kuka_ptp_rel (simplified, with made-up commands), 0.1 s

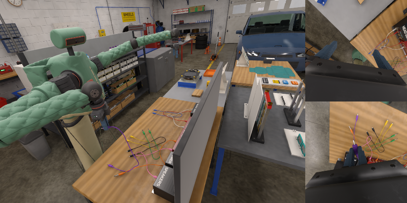R joints 99 101 -88 142 -85 95 36, 422 -481 353, 5 1 -100, -10 100 0, 12. L joints 109 58 -98 84 -81 99 -143, 838 492 469, -1 0 -100, 18 -98 0, 110. Torso joints 809. Base. Camera 755 -1054 814, -12 86 -49, 99 8 -10

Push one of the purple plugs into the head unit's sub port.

R: PTP_REL {A1 1.04, A2 -2.00, A3 2.57, A4 -1.48, A5 2.65, A6 2.04, A7 -2.66}
R: GRIP(0.4)
L: PTP_REL {A1 0.02, A2 0.03, A3 0.01, A4 0.06, A5 0.00, A6 0.01, A7 0.02}
